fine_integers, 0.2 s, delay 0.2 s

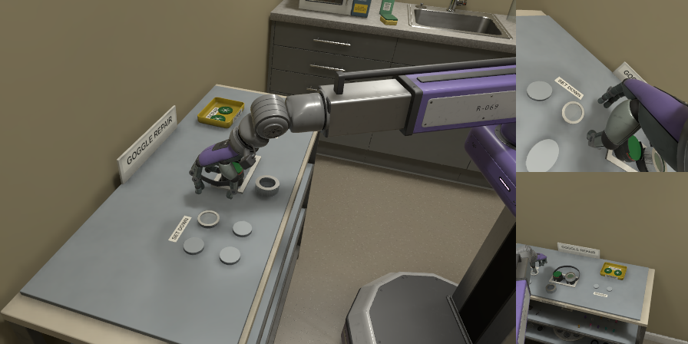R 767 91 913, -1 0 -100, 96 -27 -1, 55, tips 15 12 122, 24 82 123, 7 83 123, -8 31 78, -18 32 70. Base. Camera 686 752 1467, -2 -80 -60, -100 -2 5
76722,9149,91333,-24984,-18998,85,5547,1475,1209,12171,2401,8237,12272,658,8275,12281,-845,3119,7815,-1831,3207,7018,0,0,0

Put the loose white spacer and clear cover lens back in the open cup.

77753,12867,90160,-24961,-18994,21,5570,1481,1202,12171,2396,8180,12272,651,8218,12287,-845,3111,7779,-1785,3203,7063,-6,2,1
